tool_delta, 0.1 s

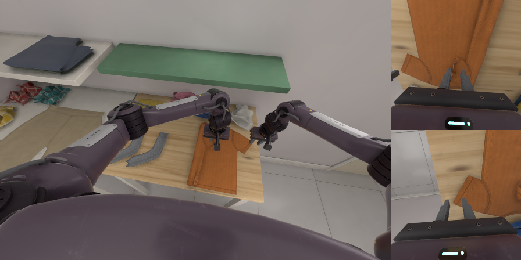R 316 671 369, -5 99 10, -98 -7 18, 30. L 94 623 355, 3 99 14, -98 0 18, 22. Base. Head 10 56. Camera 726, 0 83 56, 100 0 0

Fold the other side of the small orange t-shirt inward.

R479500515499500500500 L500500500 B500500500 E501500
